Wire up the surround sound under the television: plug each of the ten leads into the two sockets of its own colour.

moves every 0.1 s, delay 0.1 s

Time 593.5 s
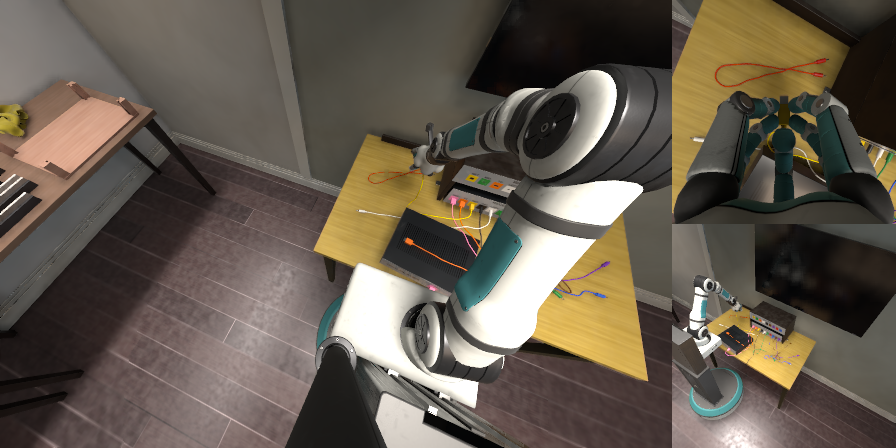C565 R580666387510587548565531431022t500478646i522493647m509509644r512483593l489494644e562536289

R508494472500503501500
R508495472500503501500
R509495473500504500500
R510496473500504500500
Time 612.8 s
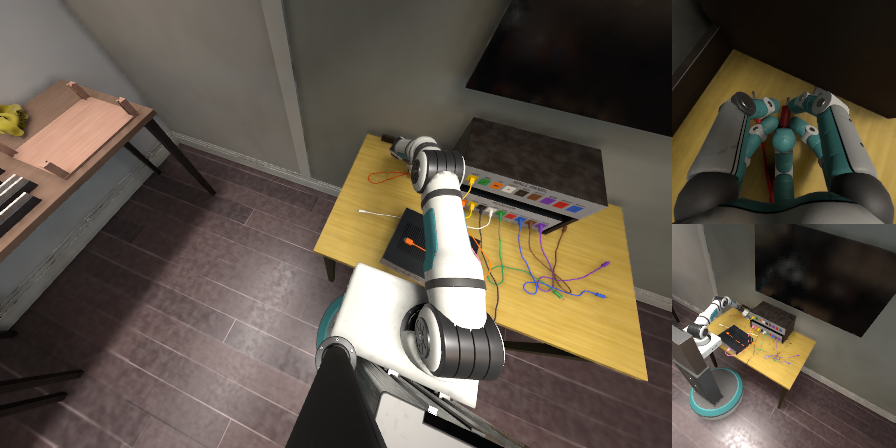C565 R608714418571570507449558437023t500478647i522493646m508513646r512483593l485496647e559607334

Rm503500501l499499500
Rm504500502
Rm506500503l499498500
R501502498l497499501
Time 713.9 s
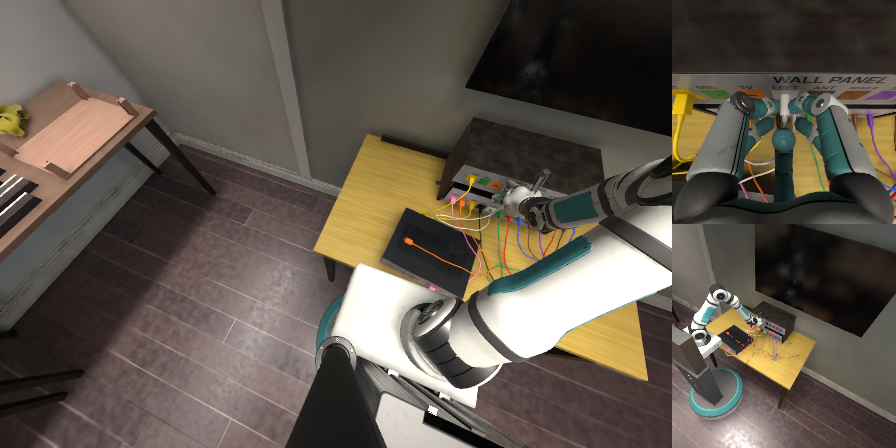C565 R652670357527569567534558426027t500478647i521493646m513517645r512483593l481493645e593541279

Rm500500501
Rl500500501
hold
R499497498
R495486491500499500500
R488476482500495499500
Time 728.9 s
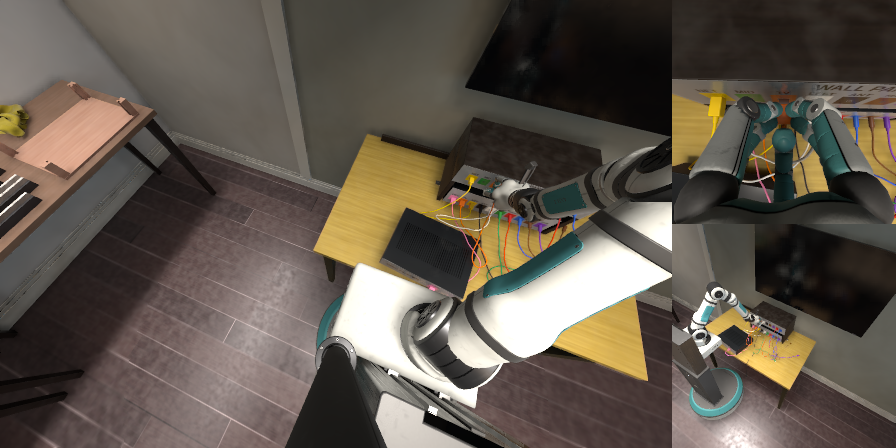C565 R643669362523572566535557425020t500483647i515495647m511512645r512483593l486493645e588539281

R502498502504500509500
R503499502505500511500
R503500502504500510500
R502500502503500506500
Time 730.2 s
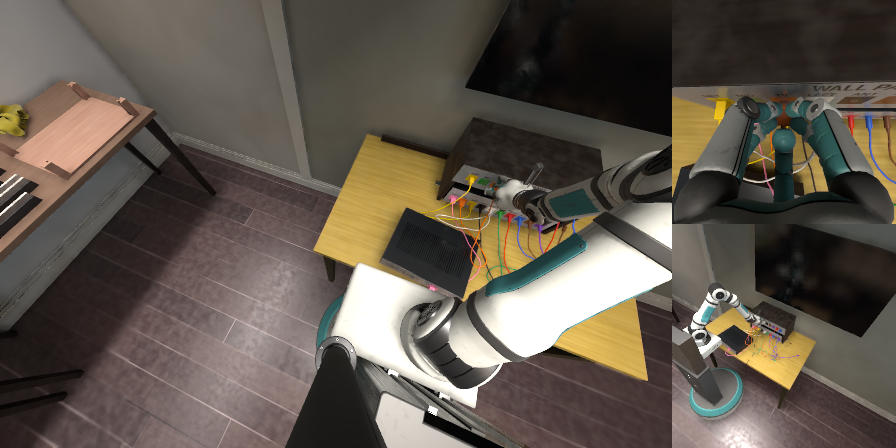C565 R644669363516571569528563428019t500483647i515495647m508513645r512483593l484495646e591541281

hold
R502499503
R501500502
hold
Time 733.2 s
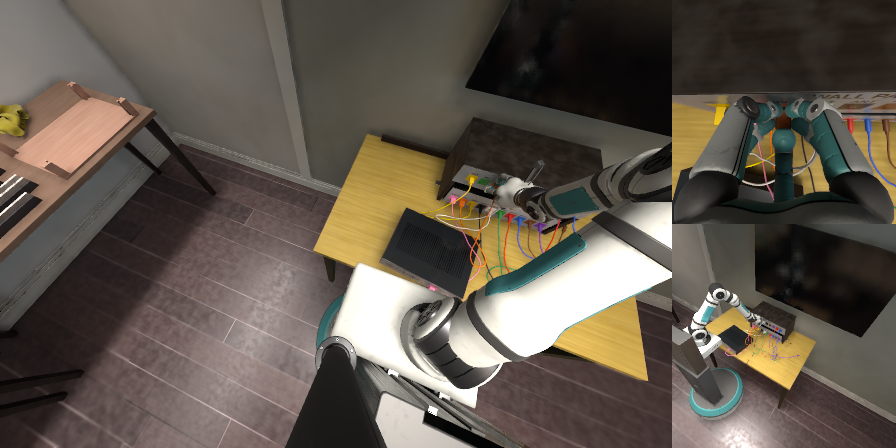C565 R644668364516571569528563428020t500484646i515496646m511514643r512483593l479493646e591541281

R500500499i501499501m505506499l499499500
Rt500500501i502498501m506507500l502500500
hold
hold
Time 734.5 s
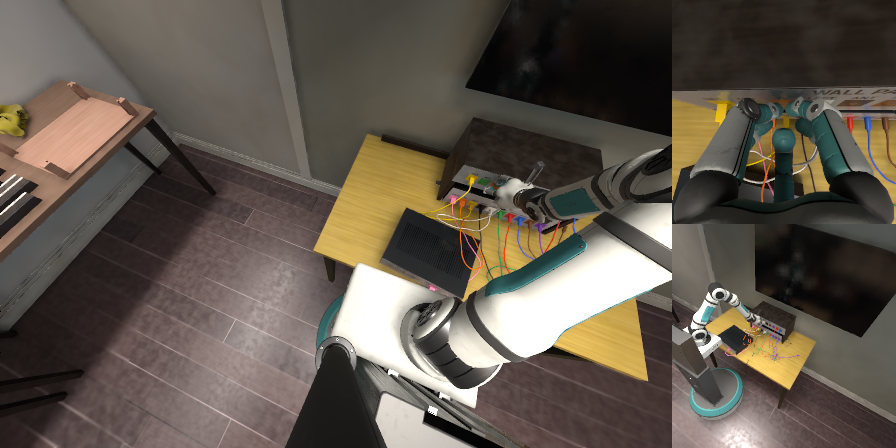C565 R643668363516571569529563428024t500485647i516495647m516517641r512483593l479492645e590540280

Rm495497502l501501501
Rm497499502l501501501
Rm499501503
Rt500494500i505499500
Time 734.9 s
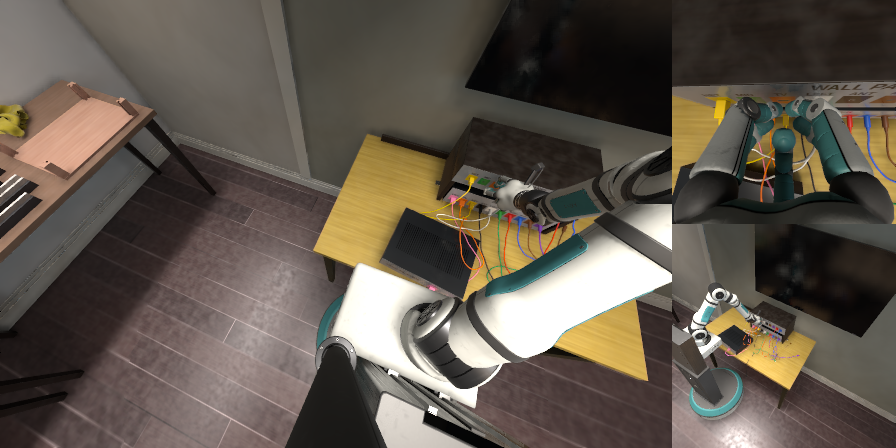C565 R643668362516571569529563428022t500484647i516495647m512515644r512483593l480493646e590540280

Rm500502503
hold
Ri503499500m499501501
hold
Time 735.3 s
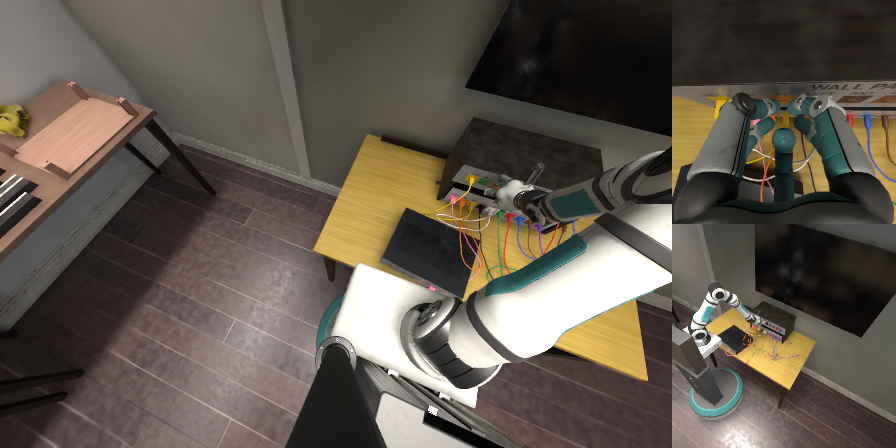C565 R643668362516571569528563428027t500478647i521493647m513516647r512483593l480494646e590540280

hold
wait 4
R493490487500499499500
R484481474499498498500
R477478466496496497500
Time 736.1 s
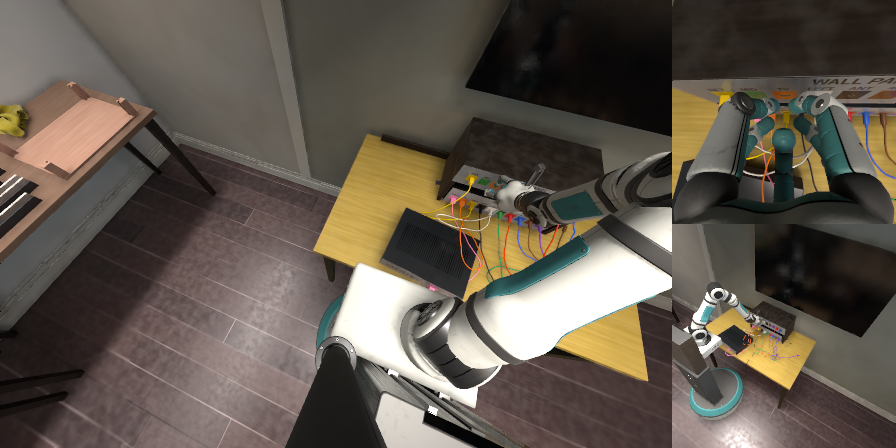C565 R640664357516571568530562428026t500478647i521493647m512517647r512483593l480494646e586536275

R473483464493494497500
R473499462489493498500
R475517460487493500500
R476529462486493502500
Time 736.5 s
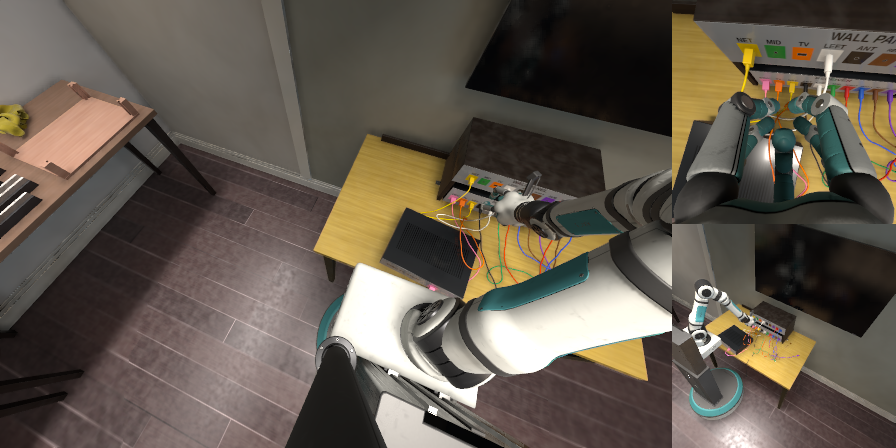C565 R629664340512580559539550423026t500478647i521493647m512517647r512483593l480494646e577530266

R478535465486493502500
R480540470489493500500
R484541475492493499500
R490536484494496500500
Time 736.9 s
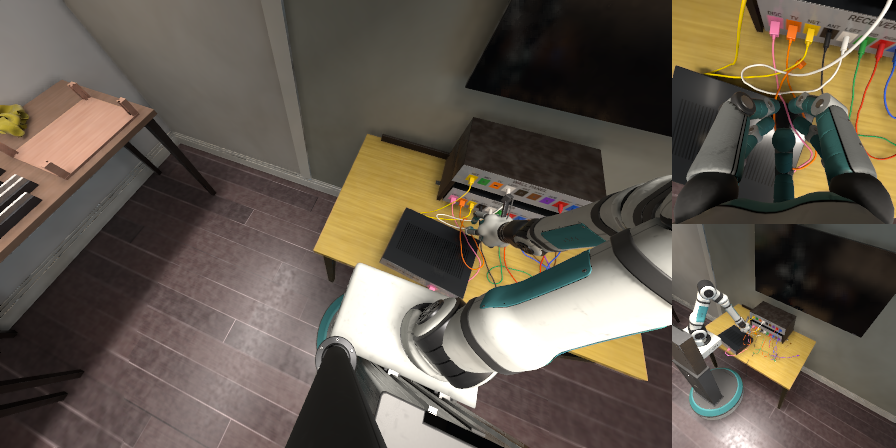C565 R620681327507589546547538420026t500478647i521493647m512517647r512483593l480494646e583533270

R496528492497499500500
R499515497
hold
hold
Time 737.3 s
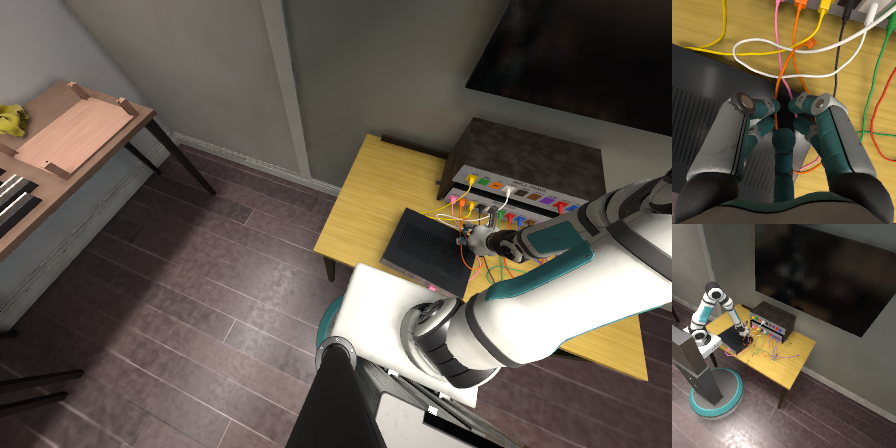C565 R619689325506590544548536420026t500478647i521493647m512517647r512483593l480494646e588537275

hold
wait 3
Rm498496500l504501500
hold
Rm498497500
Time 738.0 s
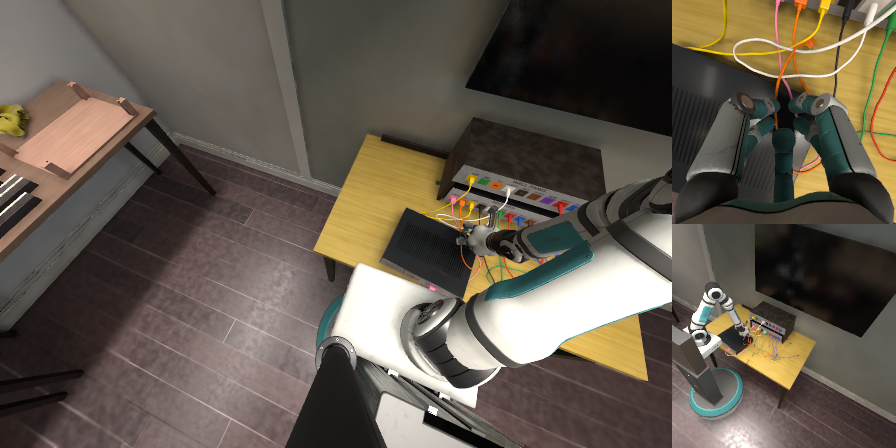C565 R619688325506590544548536420026t500478647i521493647m511515647r512483593l482494647e588537275

hold
hold
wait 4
R496502508500502500500
R493506516500503500500
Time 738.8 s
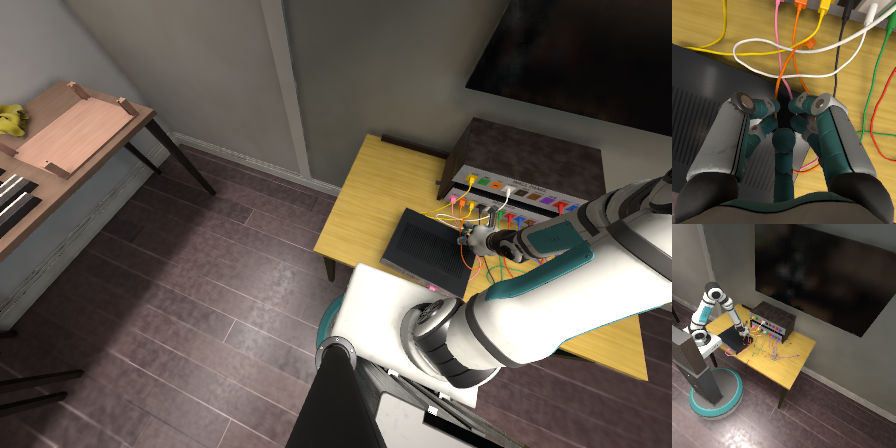C565 R619689325506590544548536420024t500478647i521493647m510513647r512483593l484495646e588537276

R494510514500502500500
R497511508
R499511503
R500510500
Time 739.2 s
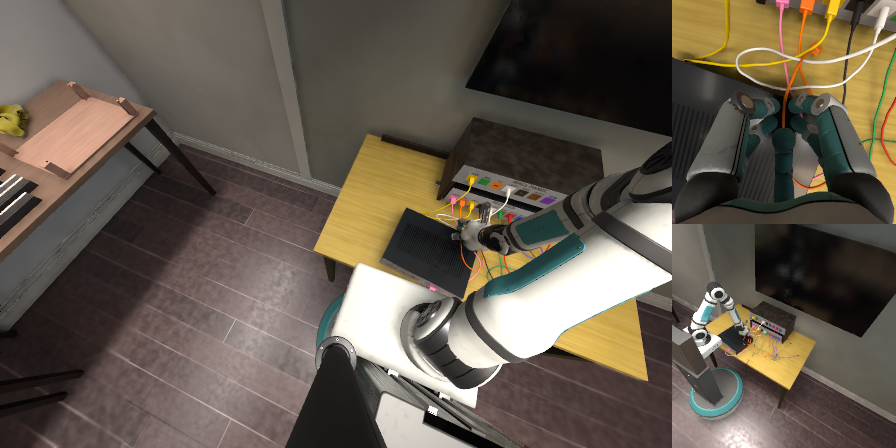C565 R617693331507590543546535418024t500478647i521493647m510513647r512483593l484495646e590541281

R500506498
hold
hold
hold
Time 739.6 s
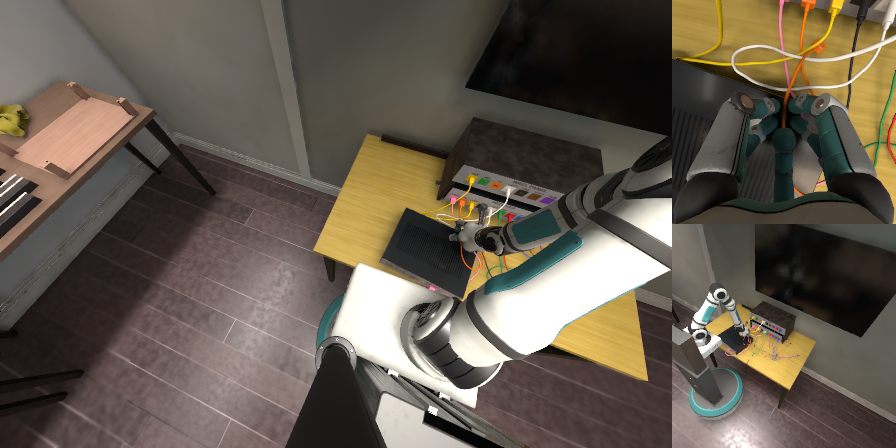C565 R617696330507590543546536418024t500478647i521493647m510513647r512483593l484495646e591542283

Rm491488493l513504494
Rm490487490l516505490
Rm490487490l515505490
Rm490488489l514505490
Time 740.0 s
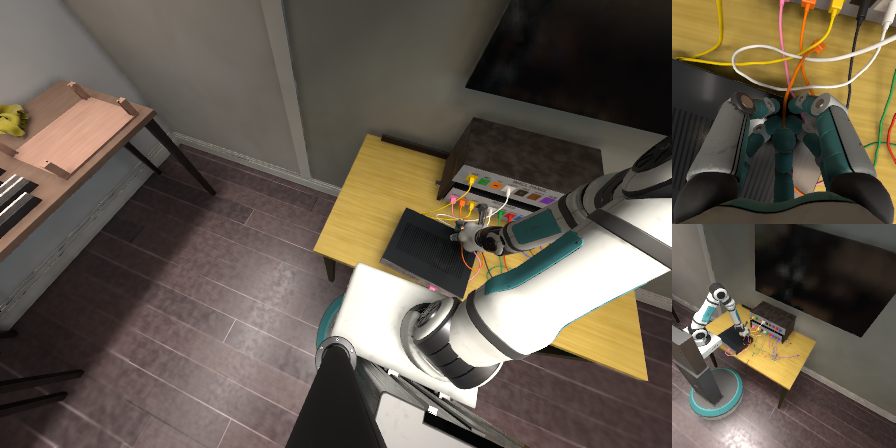C565 R617696330507590543546536418018t500478647i521493647m506505642r512483593l493495642e591542282

Rm490489490
hold
hold
Rm489490490
hold
hold
Rm501507505l493501505
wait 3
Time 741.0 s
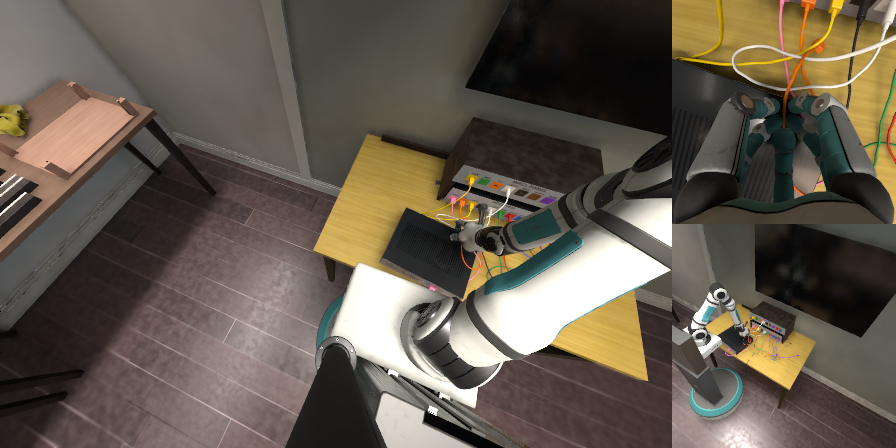C565 R617696330507590543546536418020t500478647i521493647m507509646r512483593l489496646e591542282

hold
Rm501501500
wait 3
R500501500
R500503500
R500503499
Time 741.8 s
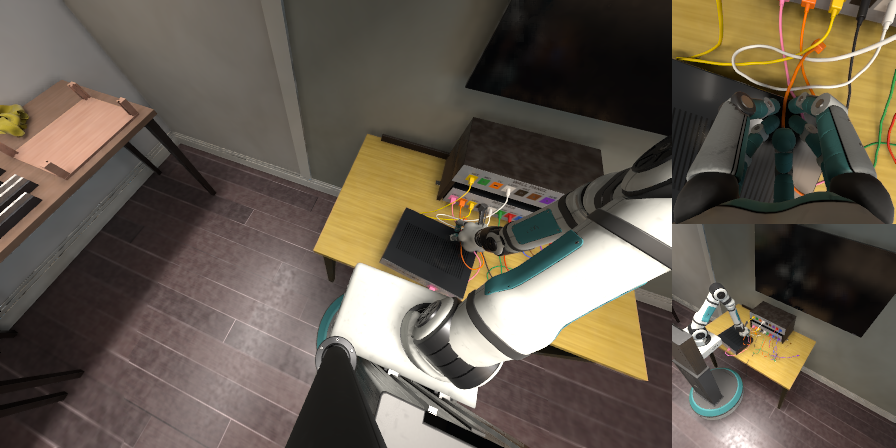C565 R617696331507590543546535418022t500478647i521493647m508511647r512483593l487496647e592542283

hold
Rm500501500l498501500
Rm499502501
Rm492493497l509505497
Rm489487490l515506490
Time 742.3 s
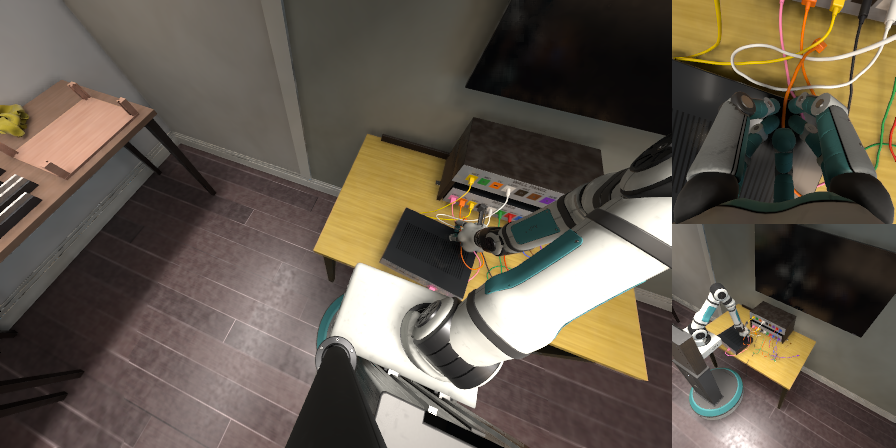C565 R617697331507590543546536418021t500478647i521493647m507510646r512483593l488496646e592543283

hold
hold
Rl508504494
Rm494495494
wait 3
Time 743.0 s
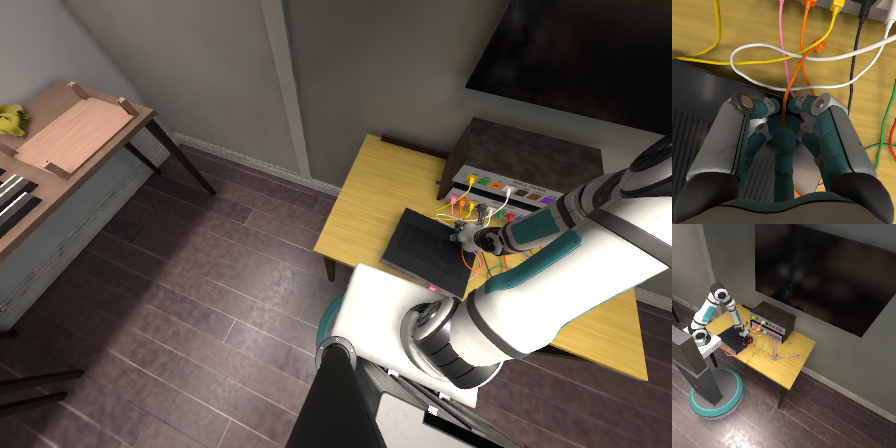C565 R617697330507590543546536418016t500478647i521493647m504503641r512483593l496497641e592543283

hold
R500490500
R502480501
R503474502
R504473503
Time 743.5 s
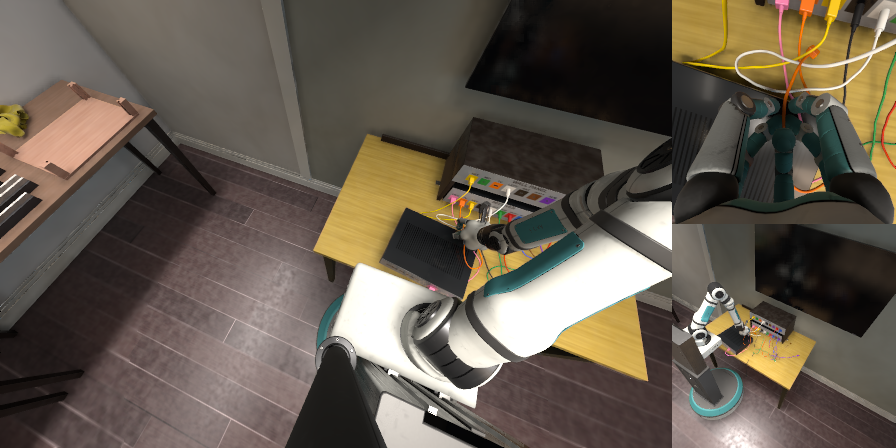C565 R617690331507590543546536418016t500478647i521493647m504503641r512483593l496497641e587538279

R505472505
R507472507
R509474509500499500500
R510475511
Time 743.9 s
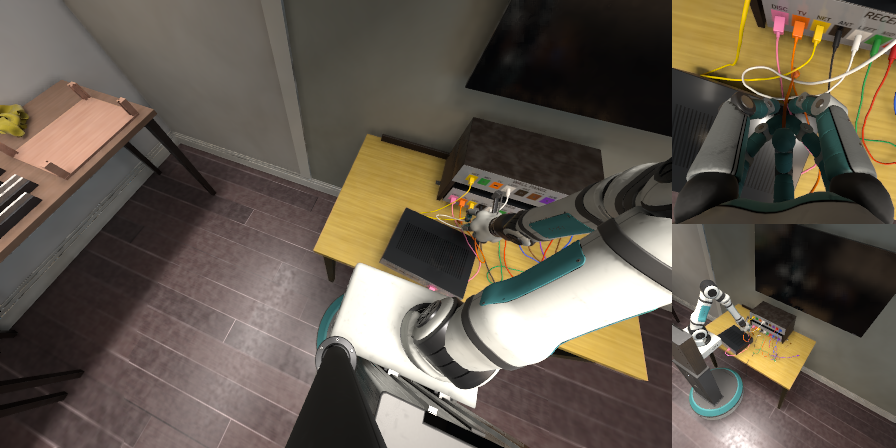C565 R621678335507590543546535419016t500478647i521493647m504503641r512483593l496497641e581533272

R510475512500499500500
R509474510500498500500
R507473505500497500500
R505471501500497500500
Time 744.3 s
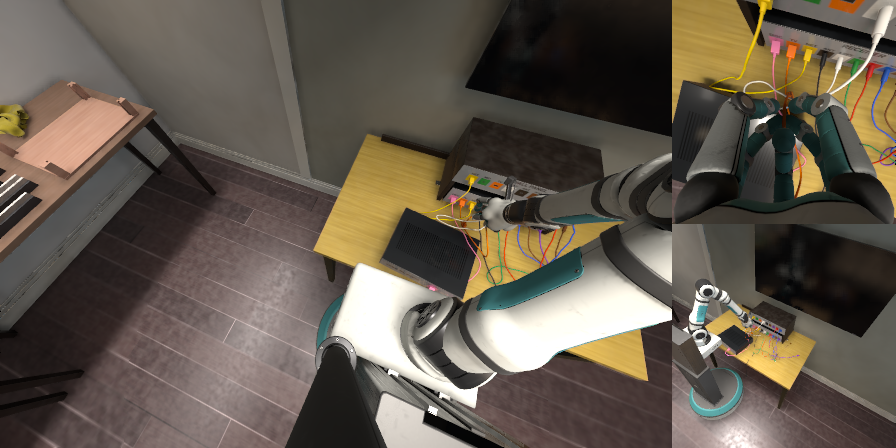C565 R624667339506590543549535420016t500478647i521493647m504503641r512483593l496497641e576530268

R503471499500497500500
R503470498500497500500
R503471498500496501500
R503472498500495501500
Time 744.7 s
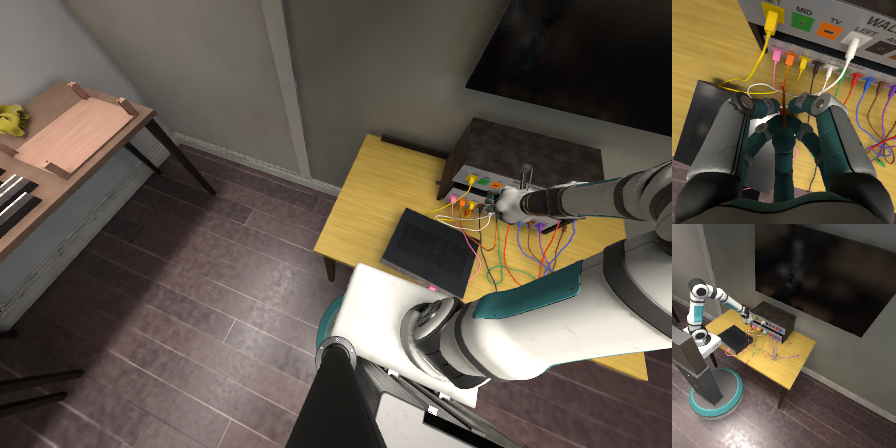C565 R626654339504590544553535423016t500478647i521493647m504503641r512483593l496497641e570527261

R503476498500496500500
R502482498500497500500
R500490499500498500500
hold
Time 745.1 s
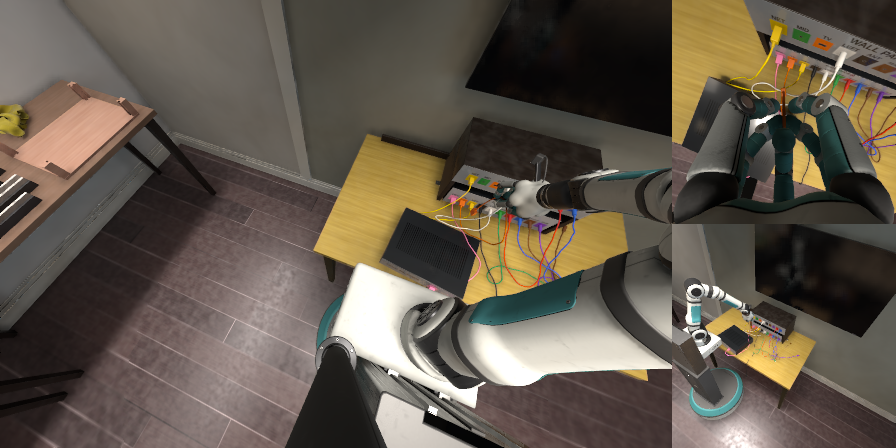C565 R626647338502590544556535425016t500478647i521493647m504503641r512483593l496497641e567526258

R500499500
hold
hold
hold
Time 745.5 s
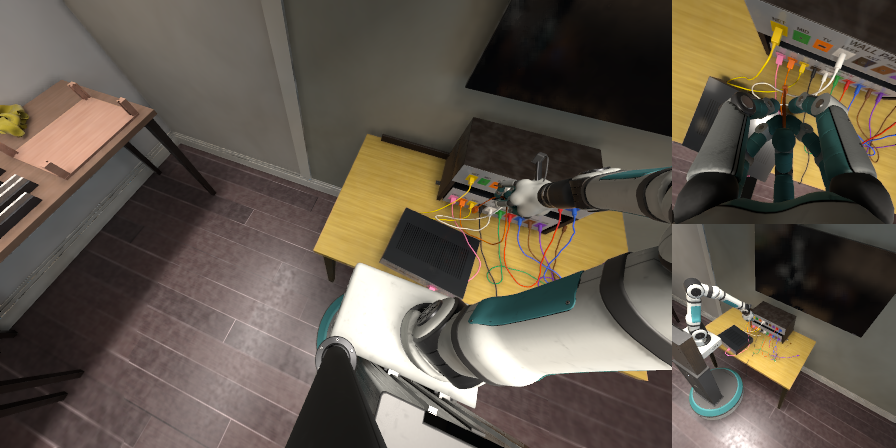C565 R626647339502590544556535425016t500478647i521493647m504503641r512483593l496497641e567526258

hold
hold
hold
hold
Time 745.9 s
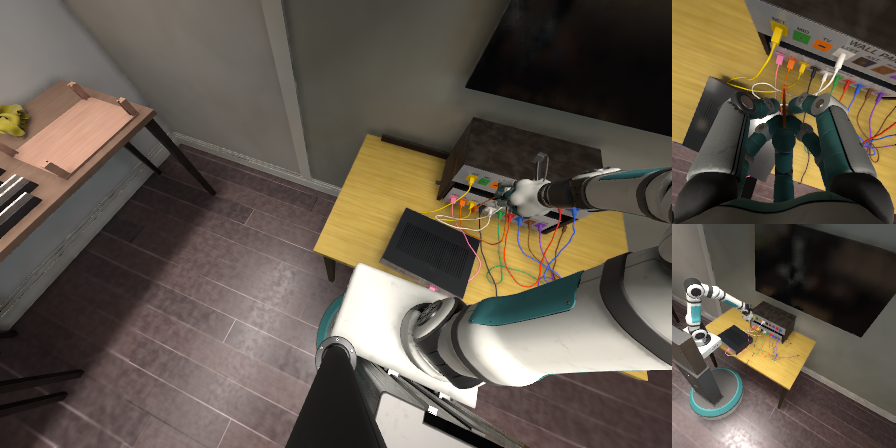C565 R626647339502590544556535425016t500478647i521493647m504503641r512483593l496497641e567526258

R498497490
R496496480500501500500
R495495473500503500500
R496495470500503500500
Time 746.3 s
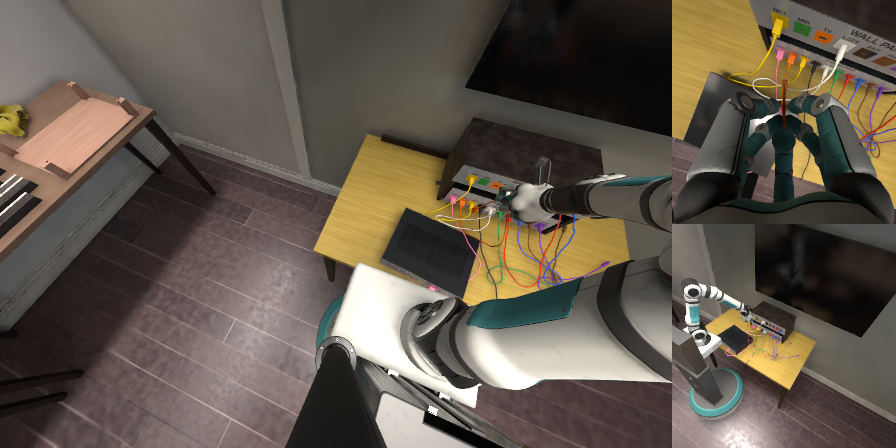C565 R625645332502590544555535424016t500478647i521493647m504503641r512483593l496497641e562525253

R498496469500503500500
R500497469500503500500
R502498469500504500500
R504499469499504500500
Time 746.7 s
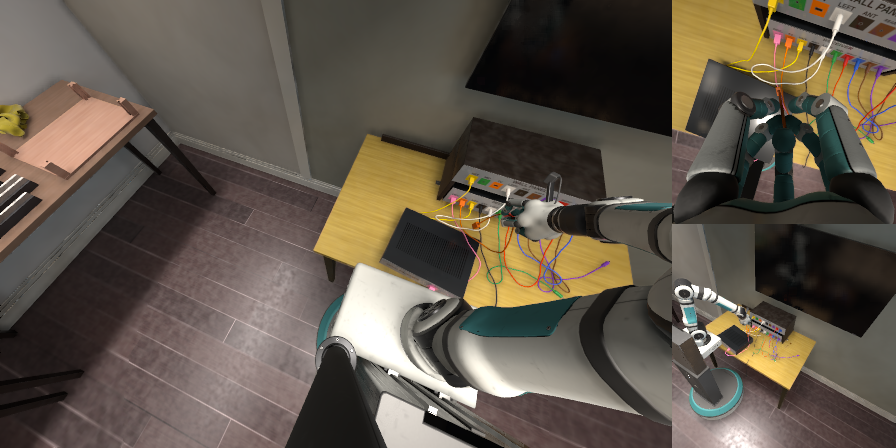C565 R625644318505590544551536422016t500478647i521493647m504503641r512483593l496497641e555525247

R508500470499504500500
R512501472500504500500
R515503474500505500500
R518504475499505500500
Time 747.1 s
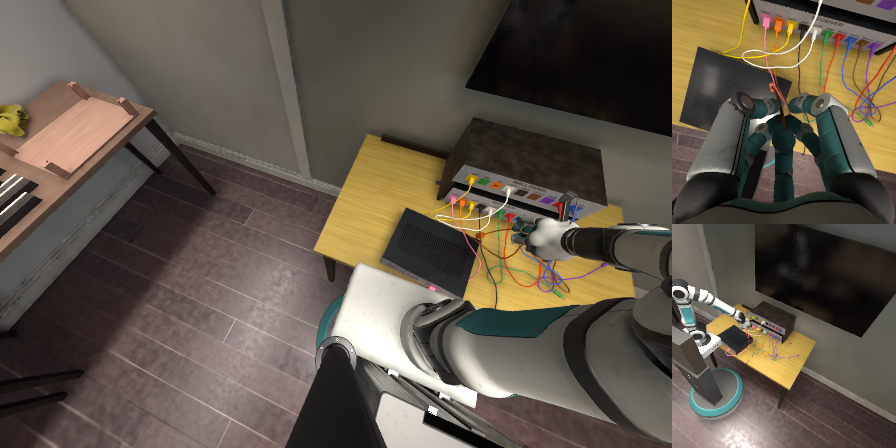C565 R630644306508590544546536419016t500478647i521493647m504503641r512483593l496497641e553524246

R519505476499504500500
R520506478500504500500
R522507480500504500500
R523508481499504500500
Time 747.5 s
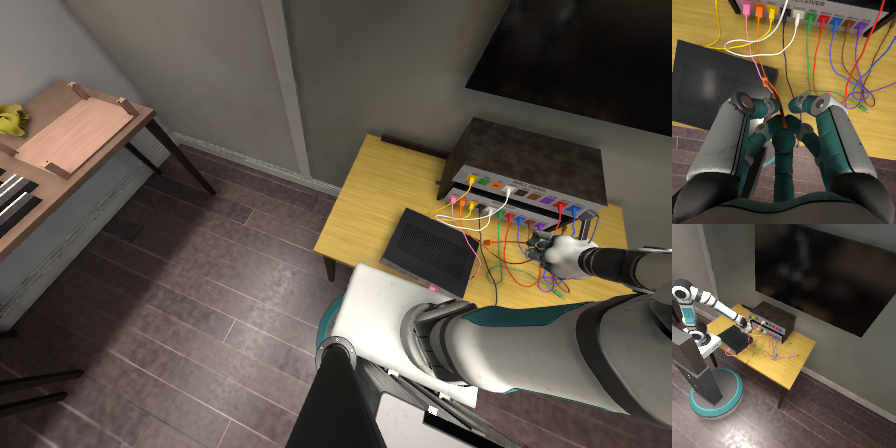C565 R638647297510590543541536416017t500478647i521493647m505504641r512483593l496497641e559525248

R523508482499504500500
R524509483500504500500
R525510486500504500500
R526510488500504499500
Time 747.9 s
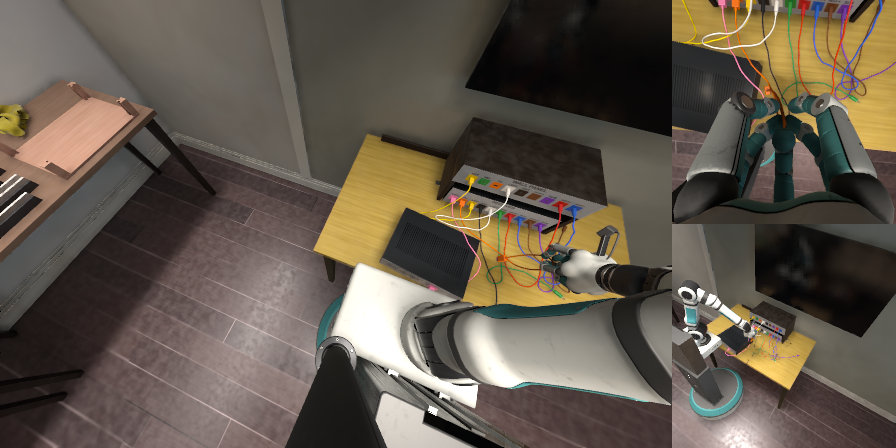C565 R649651289512590542535536414017t500478647i521493647m505504641r512483593l496497641e568526249

R526511489500503499500
R525512490499503500500
R525514491499503500500
R525515492500503499500
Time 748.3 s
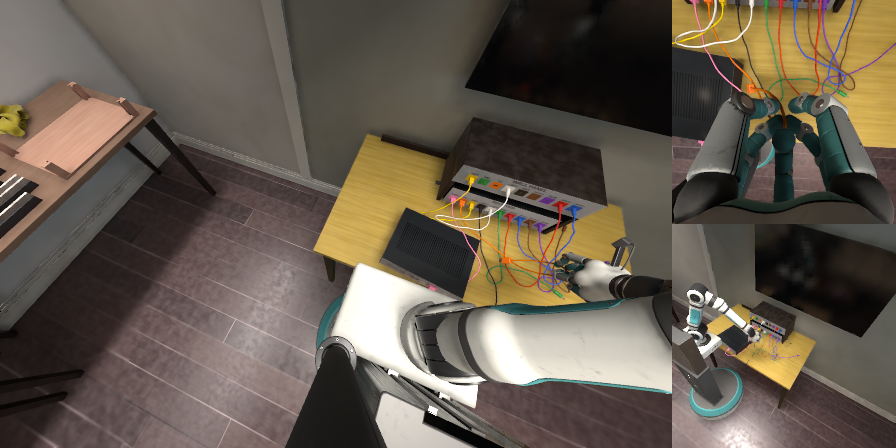C565 R660657285514590541531535412017t500478647i521493647m505504641r512483593l496497641e580529250

R524515493500503499500
R523515495500503500500
R519513496
R515510497
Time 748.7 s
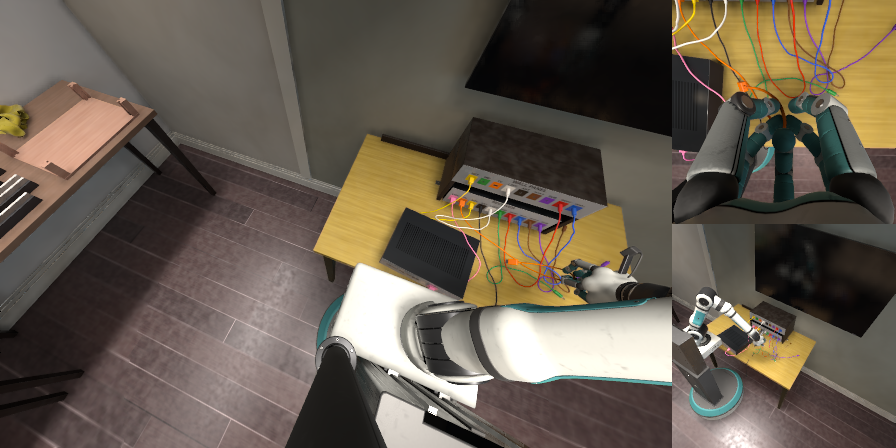C565 R670664283515590541528536411016t500478647i521493647m504503641r512483593l496497641e591533250

R508505499500501499500
hold
hold
hold
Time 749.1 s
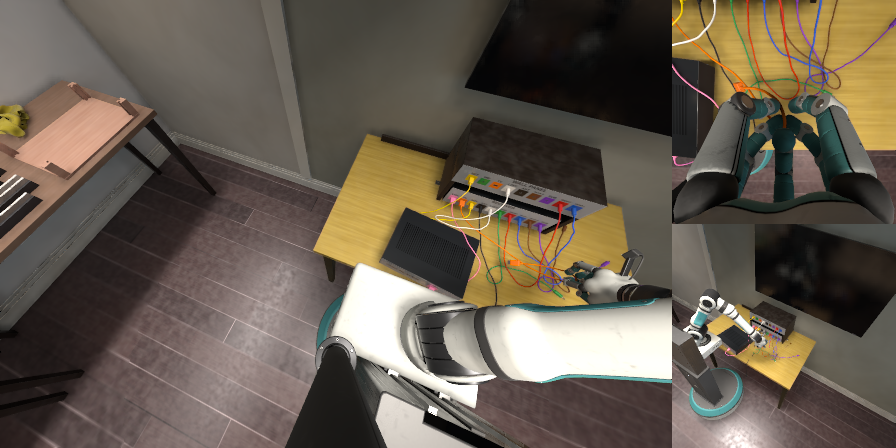C565 R673665283516590541528536411016t500478647i521493647m504503641r512483593l496497641e594534250

hold
hold
hold
hold
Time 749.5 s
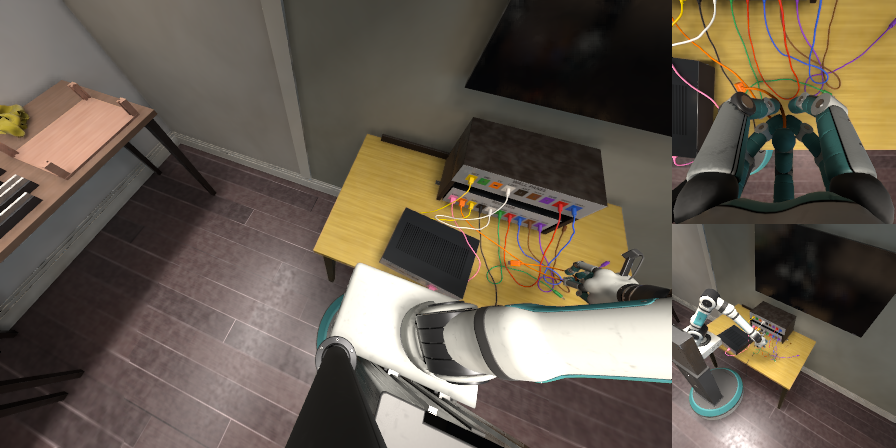C565 R673665283516590541528535411016t500478647i521493647m504503641r512483593l496497641e593534250

hold
hold
hold
hold
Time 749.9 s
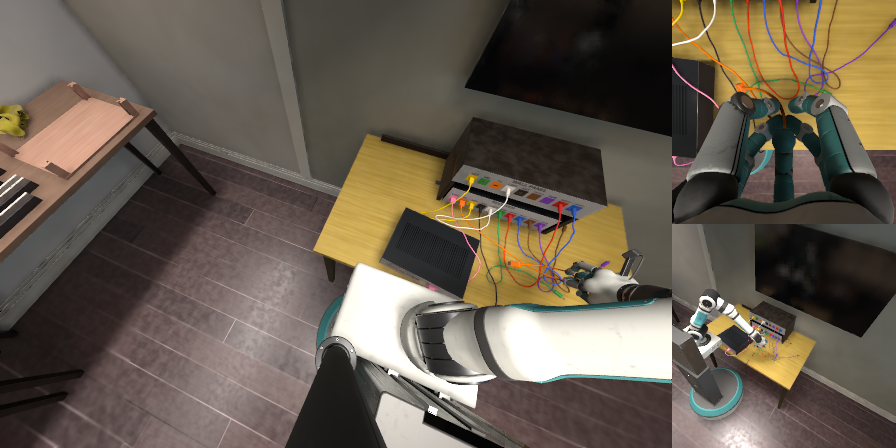C565 R673665283516590541528535411016t500478647i521493647m504503641r512483593l496497641e593534250

hold
R499500498
R496501494500497500500
R493502489500494500500
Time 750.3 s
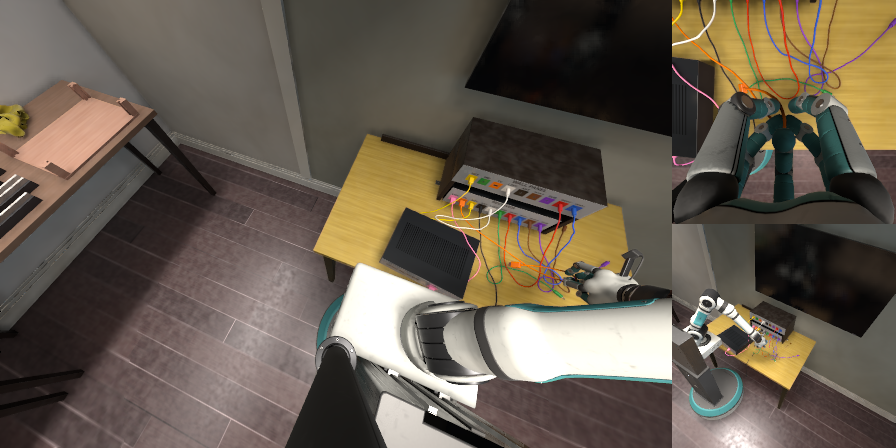C565 R672666281516590541529535411016t500478647i521493647m504503641r512483593l496497641e594534250

R491503486500491500500
R490504484500489500500
R489506484500487500500
R488507485500485500500
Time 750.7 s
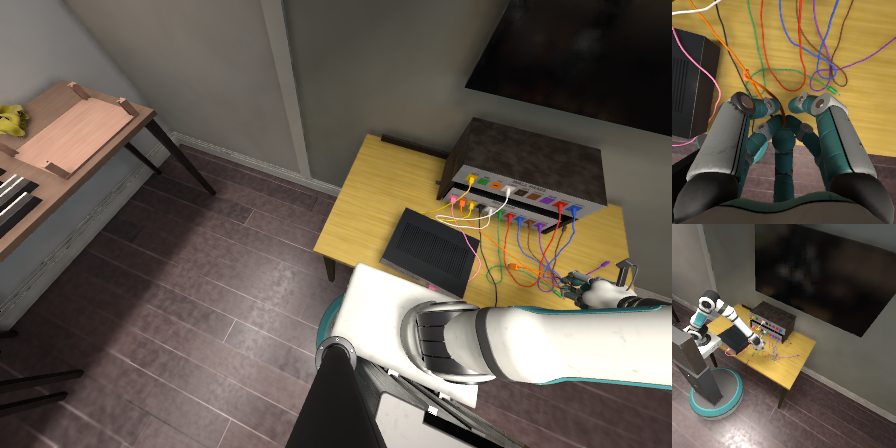C565 R668668275509590543543536417016t500478647i521493647m504503641r512483593l496497641e595535247

R488508486500483500500
R489509488500483500500
R491508491499485500500
R493506493499488500500
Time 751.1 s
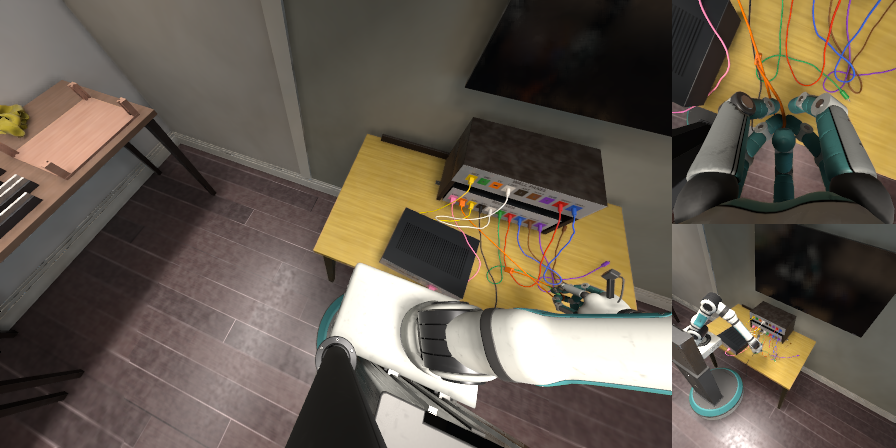C565 R663672270498590544562535430016t500478647i521493647m504503641r512483593l496496642e599537245

R495503496500493501500
hold
hold
hold
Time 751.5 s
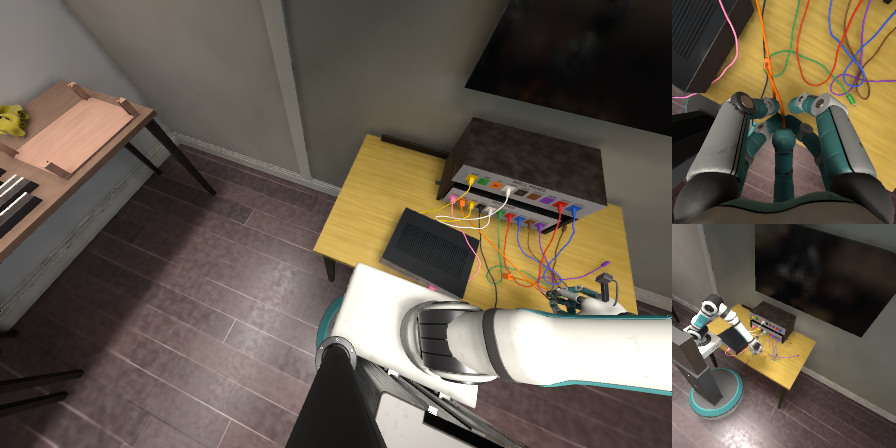C565 R662673269495590544566536434016t500478647i521493647m504503641r512483593l496496642e600538244

hold
hold
hold
hold
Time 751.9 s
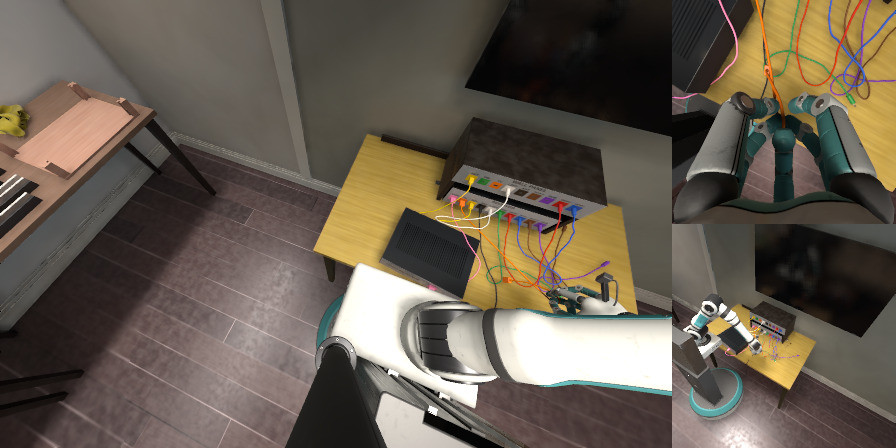C565 R662673269495590544566536434016t500478647i521493647m504503641r512483593l496496642e600538244

hold
hold
hold
hold
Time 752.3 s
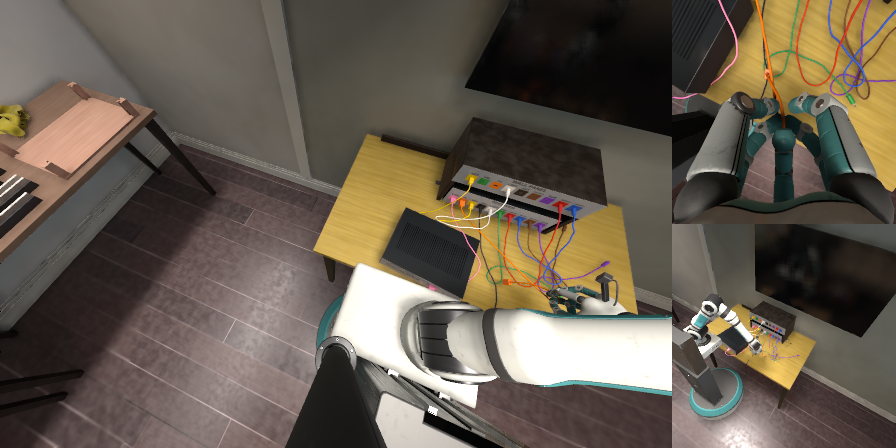C565 R662673269495590544566536434016t500478647i521493647m504503641r512483593l496495642e600538244

hold
hold
hold
hold
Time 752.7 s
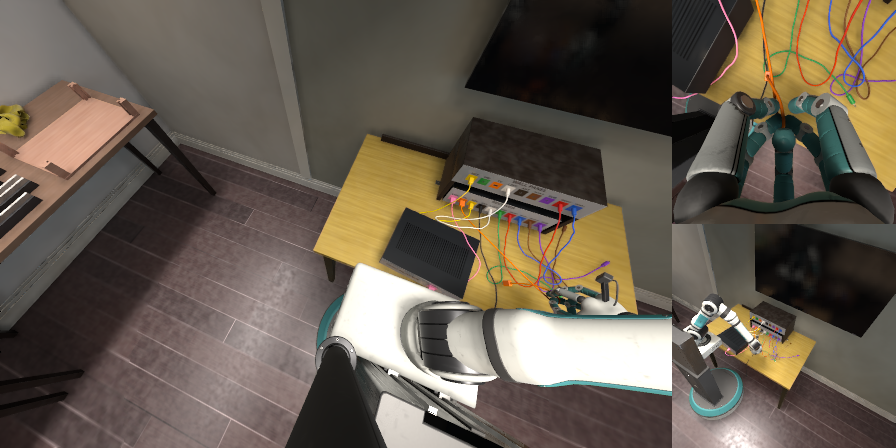C565 R662673269495590544566536434016t500478647i521493647m504503641r512483593l496495642e600538244

hold
hold
R497499498500499499500
R495499496
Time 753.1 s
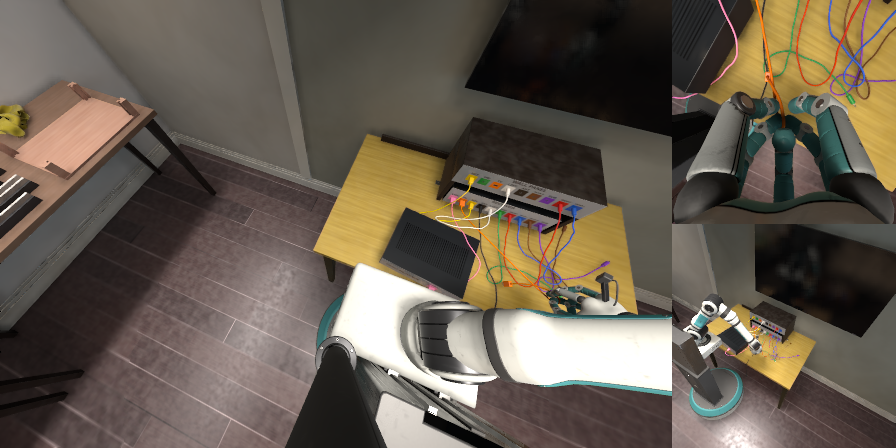C565 R661673269495590544566536434016t500478647i521493647m504503641r512483593l496495642e600538244

R494500495500499500500
R493500494500498500500
R493500494
R493500494500499500500
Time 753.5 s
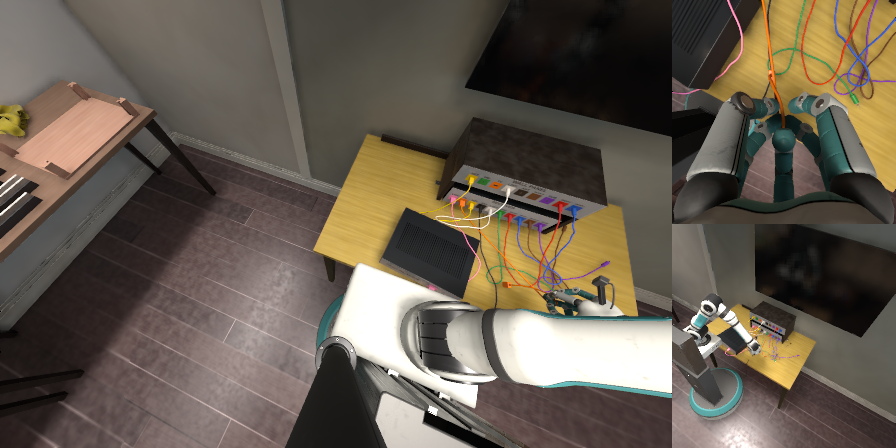C565 R659673267494590544568536436016t500478647i521493647m504503641r512483593l496495642e599537243

R493500493500498500500
R493501493
R494502494499498500500
R494502494
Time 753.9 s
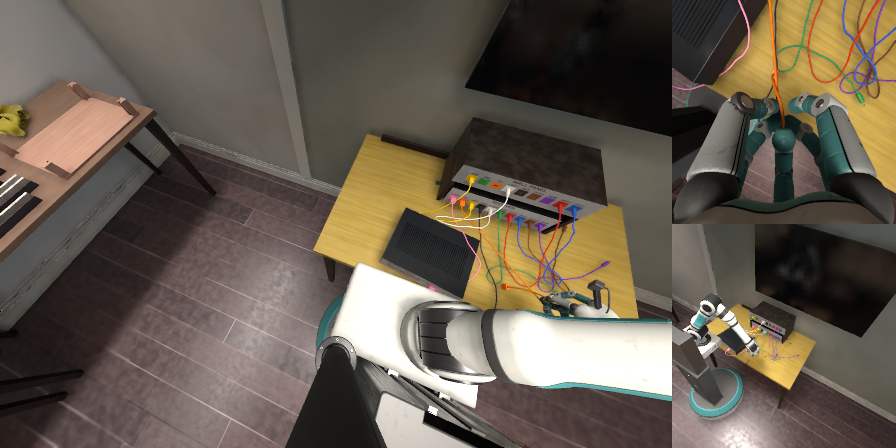C565 R656674265493590543569535437016t500478647i521493647m504503641r512483593l497494642e598537242

R494502493500498500500
R494502493500498500500
R494503494500498500500
R497502495
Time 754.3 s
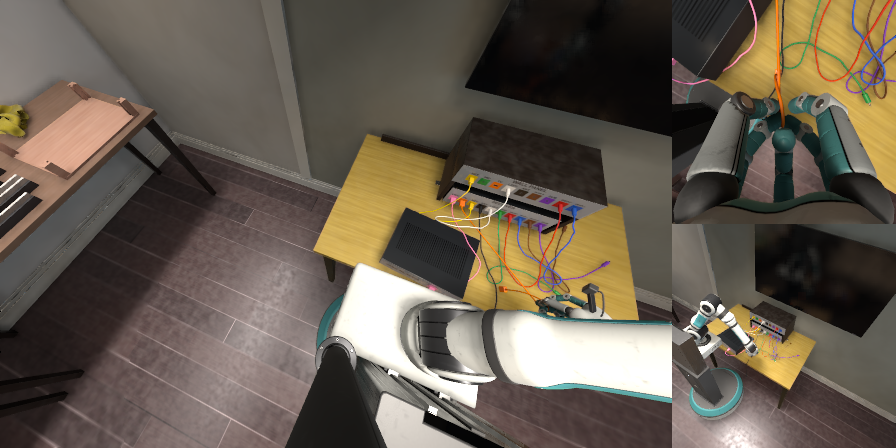C565 R653676263492590543571536439016t500478647i521493647m504503641r512483593l497493641e599537242

R499500497
hold
R500499499500500500500
hold
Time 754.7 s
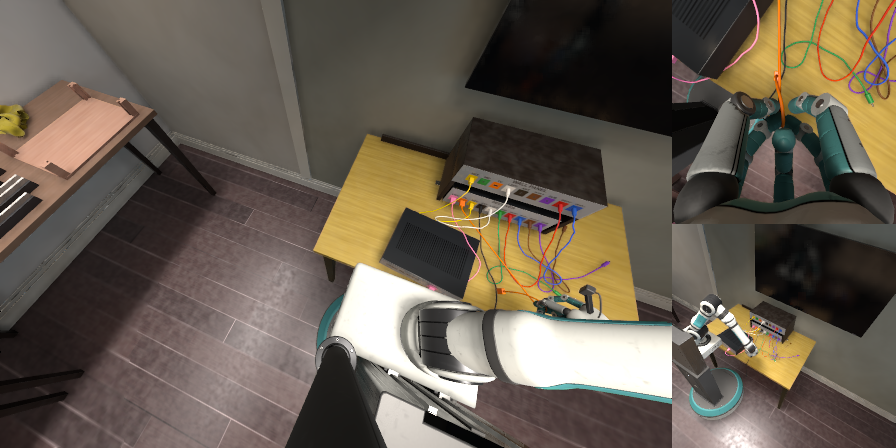C565 R653676263492590544571536439016t500478647i521493647m504503641r512483593l498493641e599538241

hold
hold
hold
hold
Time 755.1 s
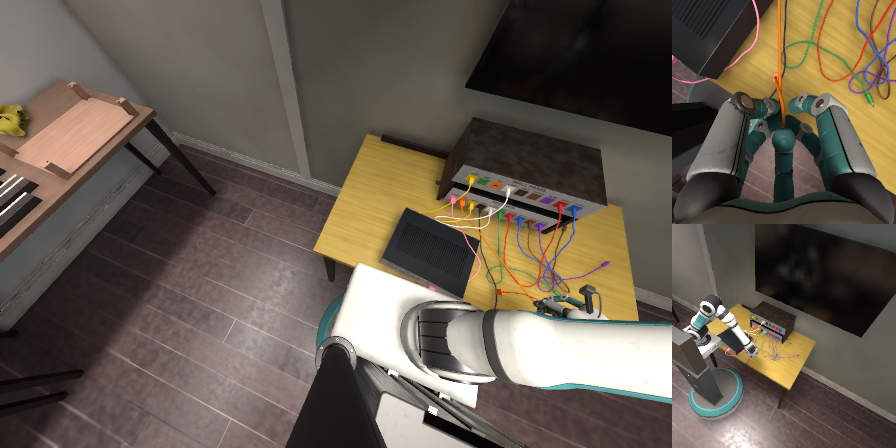C565 R653676263492590544571536439016t500478647i521493647m504503641r512483593l498493641e599538241

hold
hold
hold
hold
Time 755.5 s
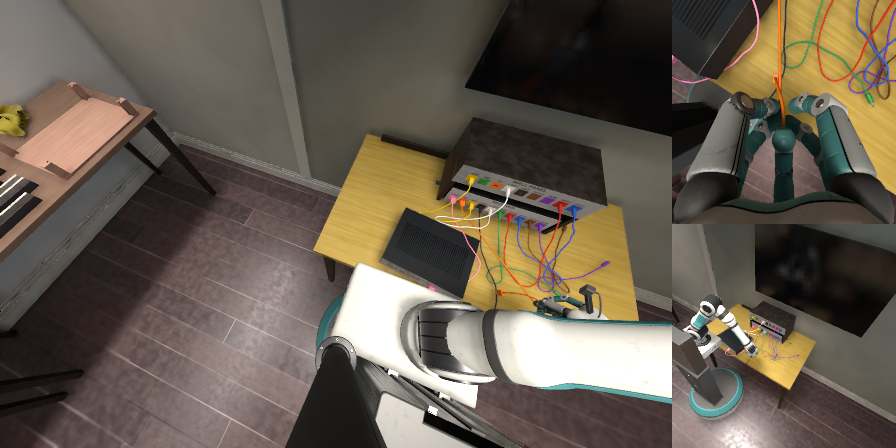C565 R653676263492590544571536439016t500478647i521493647m504503641r512483593l498493641e599538241

hold
hold
hold
hold
